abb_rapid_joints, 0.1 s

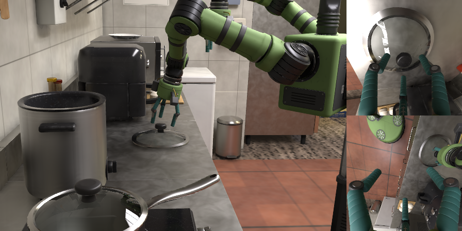R joints 126 1 -93 75 -54 97 -105, 407 70 1221, 0 0 -100, 0 100 0, 102. L joints -54 141 36 108 95 -51 50, 511 246 978, 23 6 -97, 14 99 10, 72. Torso joints 766. Camera -397 1229 1362, 63 -73 -26, -75 -66 2
T_ROB_R: MoveAbsJ [126.2,0.9,-93.3,75.0,-54.2,96.6,-104.8], vmax, fine, tool0;
T_ROB_R: g_MoveTo 101.9;
T_ROB_L: MoveAbsJ [-54.3,140.6,35.9,107.8,94.6,-51.1,49.7], vmax, fine, tool0;
T_ROB_L: g_MoveTo 72.0;
Set_torso [766.1];

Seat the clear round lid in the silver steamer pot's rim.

T_ROB_R: MoveAbsJ [126.3,0.9,-93.3,75.2,-54.2,96.6,-104.7], vmax, fine, tool0;
T_ROB_L: MoveAbsJ [-57.2,141.4,35.2,106.4,92.5,-48.8,50.9], vmax, fine, tool0;
